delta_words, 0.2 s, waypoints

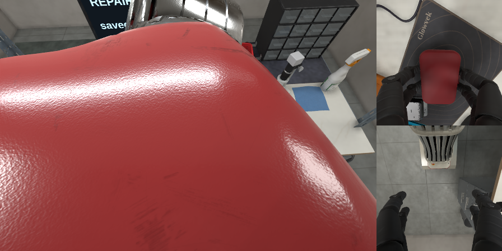R 313 595 -41, 0 100 0, -7 0 100, 126, tips 18 -74 147, 18 74 147, -18 74 147, -18 -74 147. L 162 776 482, 0 100 0, 49 0 -87, 61, tips 18 39 146, 18 -38 146, -18 -38 146, -18 39 146. Camera 799, 0 88 47, 100 0 0

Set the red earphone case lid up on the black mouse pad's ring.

R right 0 L down 7 tipaway 0 close 14t500488498i500517497m500517497r500483497
